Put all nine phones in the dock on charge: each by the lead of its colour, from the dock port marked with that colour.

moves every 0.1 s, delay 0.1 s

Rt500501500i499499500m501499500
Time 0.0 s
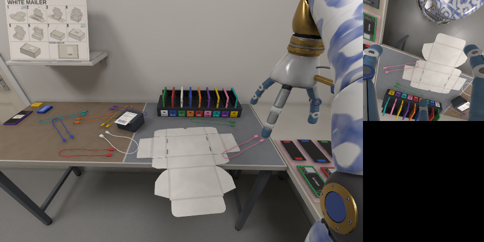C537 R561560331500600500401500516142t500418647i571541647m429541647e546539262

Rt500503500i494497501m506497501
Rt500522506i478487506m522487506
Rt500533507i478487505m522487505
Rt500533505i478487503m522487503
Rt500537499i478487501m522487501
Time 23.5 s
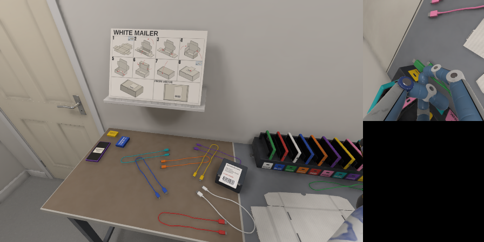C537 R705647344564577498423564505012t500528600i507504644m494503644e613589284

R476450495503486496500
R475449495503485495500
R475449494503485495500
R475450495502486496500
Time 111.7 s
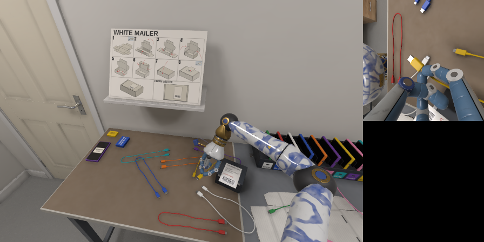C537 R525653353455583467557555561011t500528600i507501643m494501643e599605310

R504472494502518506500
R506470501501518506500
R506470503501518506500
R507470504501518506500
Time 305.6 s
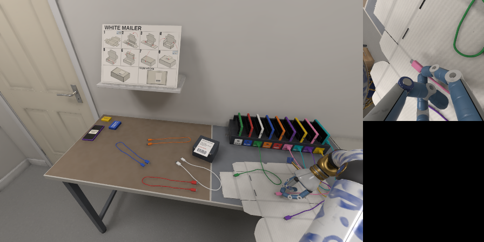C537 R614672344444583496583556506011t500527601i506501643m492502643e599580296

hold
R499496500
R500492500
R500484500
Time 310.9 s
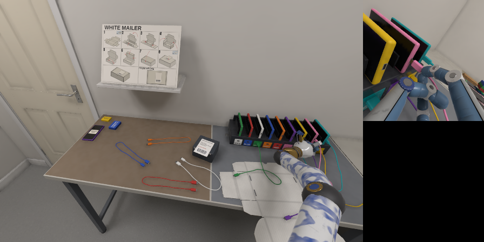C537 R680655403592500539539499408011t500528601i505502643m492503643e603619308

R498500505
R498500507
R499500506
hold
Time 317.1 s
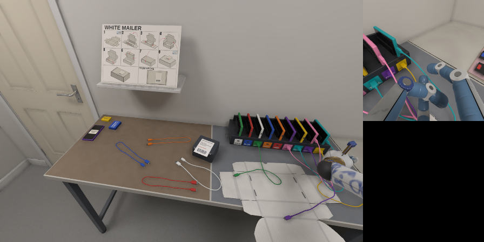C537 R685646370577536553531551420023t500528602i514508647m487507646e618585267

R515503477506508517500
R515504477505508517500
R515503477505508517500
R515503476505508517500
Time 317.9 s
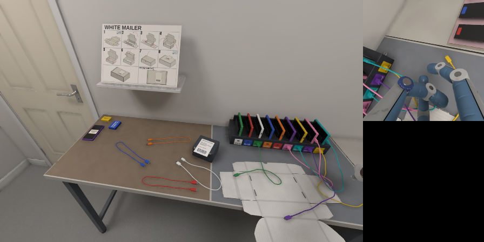C537 R698650350563564544482568429023t500528602i514508647m487507646e618583257

R514508479505507516500
R514515483505507515500
R513523489504506513500
R512529493504505512500
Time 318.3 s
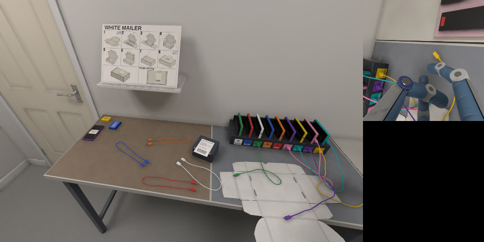C537 R704655342552574543459566437023t500528602i514508647m487507646e623592253

R511530495504505510500
R509525496503504508500
R506517497502503505500
R503509498
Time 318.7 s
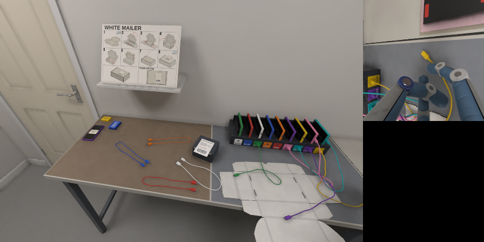C537 R708668340543579544445562444023t500528602i514508647m487507646e626603254

R501502499500501501500
R500500500
hold
R500501500
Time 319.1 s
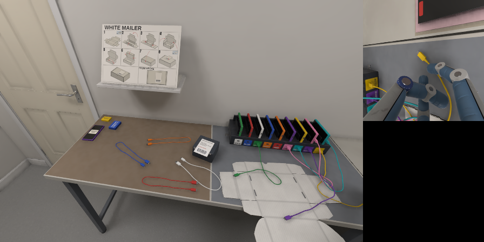C537 R708668340543579544444561444023t500528602i514508647m487507646e626604254

R503504504499501501500
R506508508498503502500
R509514512497504503500
R510517511496504503500
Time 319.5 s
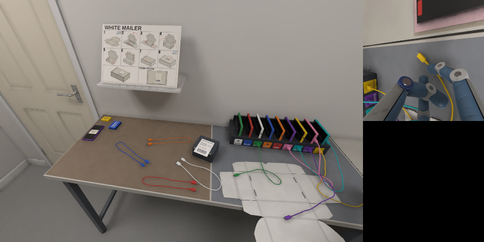C537 R710671342542581541442559444023t500528602i514508647m487507646e626608262

R507515508
R504511504499501500500
R503508501
R502508502
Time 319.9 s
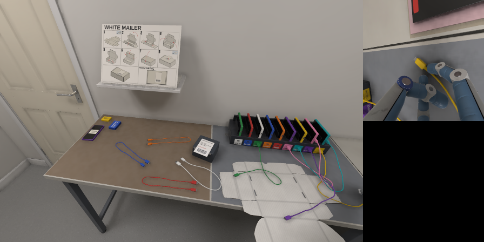C537 R713677345541583537439556444023t500528602i514508647m487507646e625614269

R501506502
hold
Ri500502501m498502501
Ri501503501m497503501
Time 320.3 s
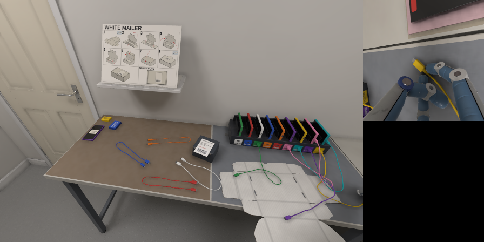C537 R713679345542583537439556444022t500528602i513506646m487507646e625615270

Ri501505502m496504502
R502499501i502506502m496505502
R503498502t500500498m496506503
R502501502t500500497i504505502
R501503501
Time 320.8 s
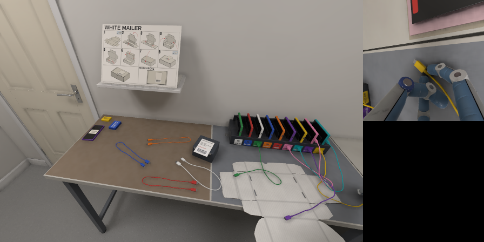C537 R714678346542583537439556444025t500528601i512510647m486510647e625616272

R500504501i501496499m501497499
Rt500500501i501494499m502495499
Ri502493499m502494498
Rt500500502
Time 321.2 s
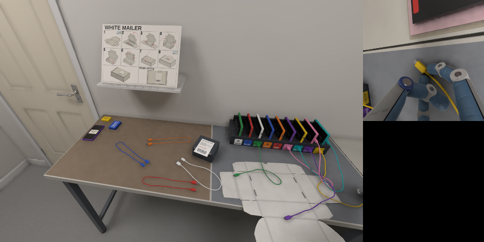C537 R714679346542583537439556444021t500528600i514505646m488505646e625616272

Rt500500502i493496499m505498500
Ri489498496m510497496
Ri488498495m511497495
Rt500500498i490498495m509497495
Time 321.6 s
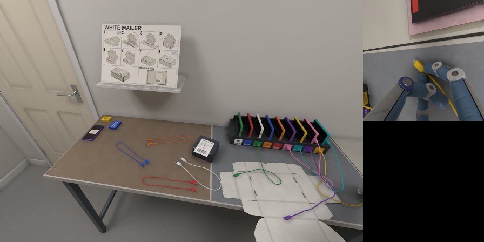C537 R714679346542583537439556444012t500528602i508502644m493502644e625616272

Ri489497494m510496494
Rt500499498i487499493m512497493
Rt500499499m513498493
Rm514500493
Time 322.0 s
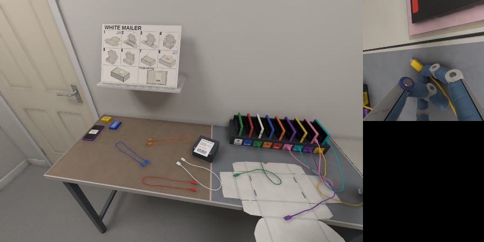C537 R714679346542583537439556444011t500527600i506501643m494501643e625616272

Rm515502492
Rt500501501
hold
hold
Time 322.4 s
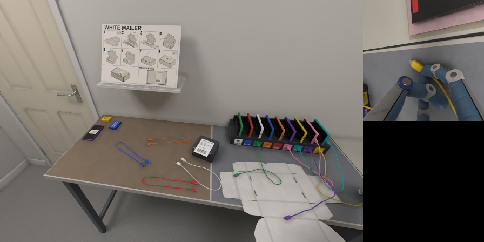C537 R714679346542583537439556444011t500528600i507502644m495503643e625616272

R500497500t500500501
R500494500t500499499
R500490500t500499498
R500487500
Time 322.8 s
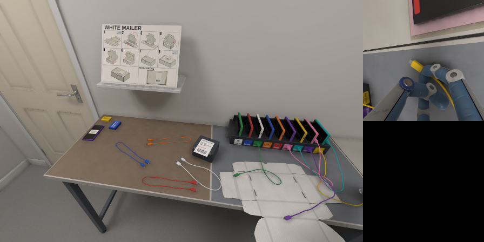C537 R714677346542583537439556444011t500527599i507502644m495503643e625615272

R500488500m511500494
R500492500
R500496500
hold
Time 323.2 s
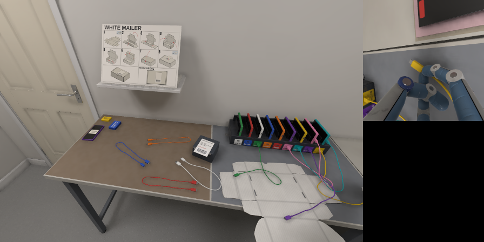C537 R714673346542583537439556444011t500527599i507502644m495503644e625613272

hold
hold
R500497500
R500492500
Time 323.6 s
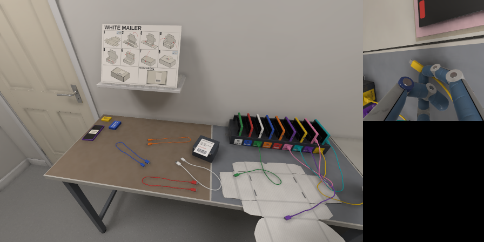C537 R714672346542583537439556444011t500527599i507502644m495503644e625613272

R499484500
R498478501499500499500
R494477506497499496500
R489479511495498493500
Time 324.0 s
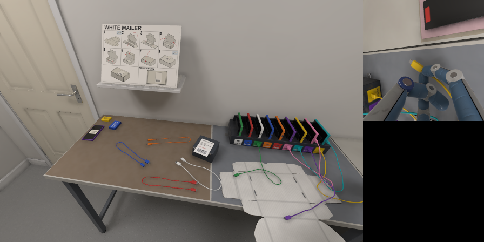C537 R713665347544582536440557443011t500527599i507502644m495503644e624608271

R483484516493497489500
R480489518492496486500
R478492520491496485500
R478494520490496486500
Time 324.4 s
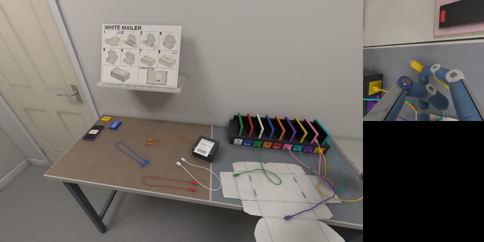C537 R706659354558576530455560434011t500527599i507502644m495503644e621596272

R477496521490496485500
R478497521490496485500
R478496521490496485500
R478497521490496485500
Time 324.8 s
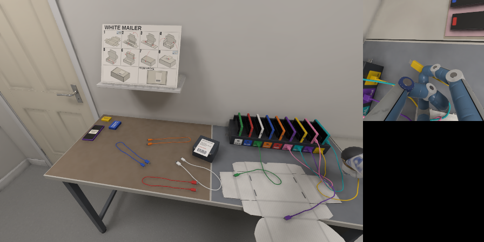C537 R695657364574564523475557421011t500527599i507502644m495503644e614588281

R478497520490496485500
R478497520490496485500e487499521
R478497521491496484500
R478498521491496484500
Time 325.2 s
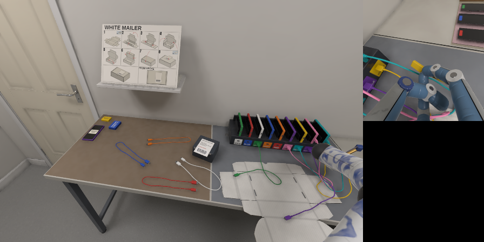C537 R688656371584551520490550414011t500527599i507502644m495503644e608587291

R478497521490496485500
R478497520490496485500
R479497520490496485500
R479498520490497484500
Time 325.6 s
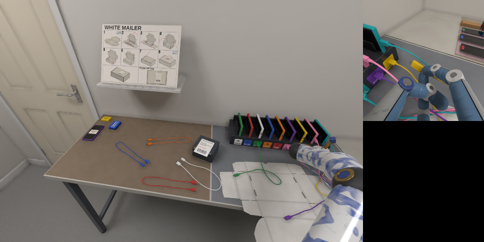C537 R677654381593531520508535407011t500527599i507502644m495503644e602590301

R479498519491497484500
R478498520491496485500
R479499519490496485500
R480500519490496485500
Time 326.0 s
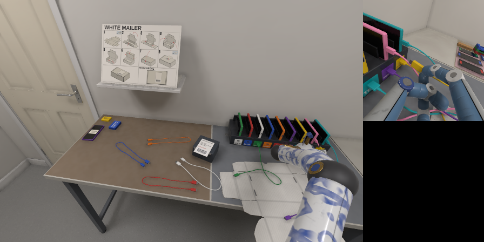C537 R669652388597514522518521404011t500527599i507502644m495503643e595595310

R481503519491496485500
R483504519492496487500
R488505520494497490500
R495504520497499494500
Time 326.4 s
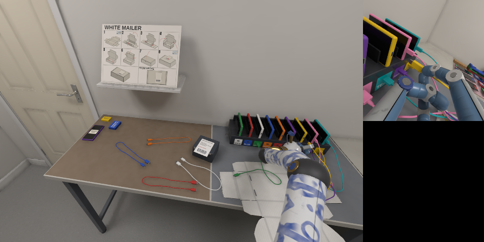C537 R662654398596498526526505404011t500527599i507502644m495503644e589604318

R499504516
R501503511
R501501505
hold
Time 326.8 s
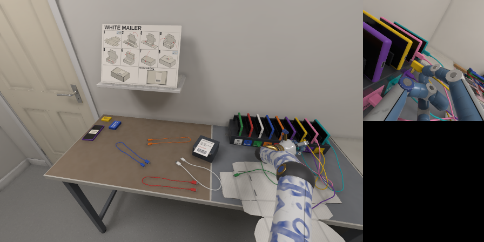C537 R662655402597497526526504404011t500527599i507502644m495503643e586610320

hold
hold
R503501506500499500500
R505501510501499500500
R506502508
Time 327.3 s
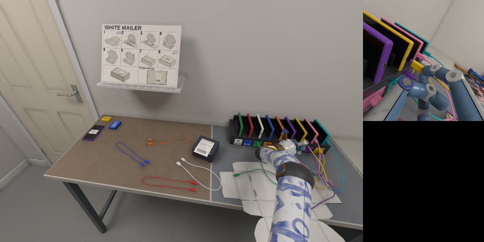C537 R663655404596497527527504404011t500527599i507502644m495503644e586613321

R506503503
R507503500
R506502500
R502501501
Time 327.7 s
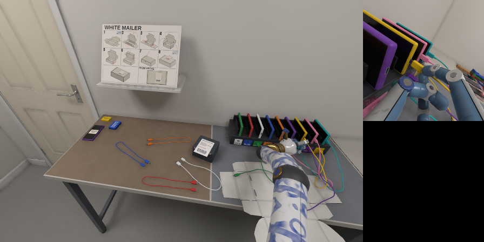C537 R666656405596497527527505404011t500527599i507502644m495503644e586616321

R499500502
R498500505
R499500507
R499499506
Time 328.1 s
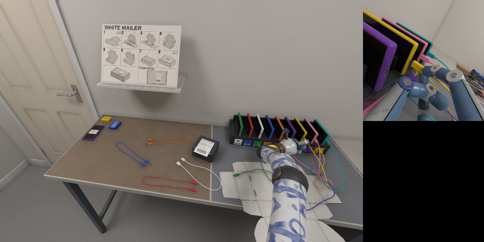C537 R666656406596497527527505404012t500527599i507504644m495505644e585618322

hold
hold
R500500503500499500500
R500500503500498500500
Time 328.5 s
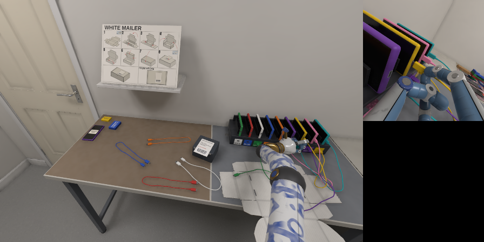C537 R666656407596497526527505404014t500527599i507506644m495507644e585619322

R500500502499492500500
R500500501498485500500
R501500500498482500500
R501500500498481500500
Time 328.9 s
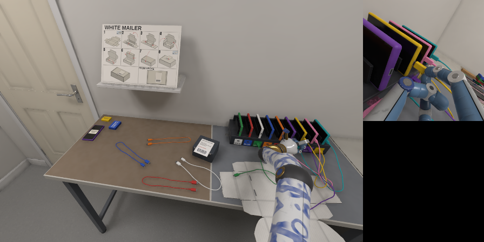C537 R666656407592497540540504408015t500527599i507507645m495508644e590609318

R500500501497481500500
R501500500497481500500
R501500501498481500500
R500501501498482500500
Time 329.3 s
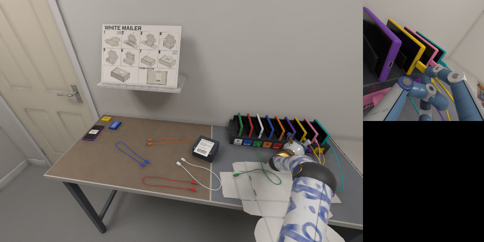C537 R666656407578499562562501422015t500527599i507507645m495508644e596601312

R499501503498488500500
R499501505
hold
hold
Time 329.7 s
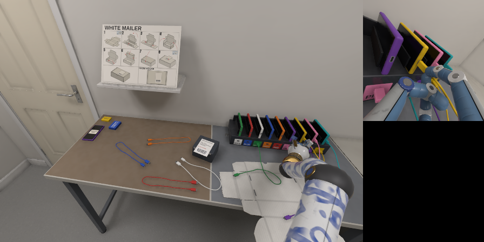C537 R666656407570500571571499430016t500527599i507508645m495509644e598599310

R498500506i491495495
R496500507
R496500510
R498500512t500501501
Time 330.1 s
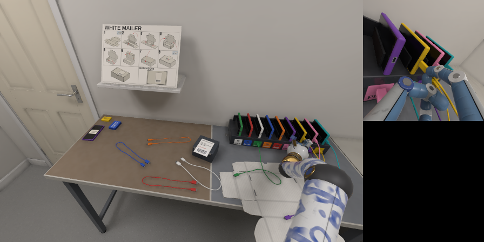C537 R665656408570500571571499430018t500527599i508509645m495510645e597599310

R499500511
R499500509t500501502i492495496m509494495
R499500505
R499499501
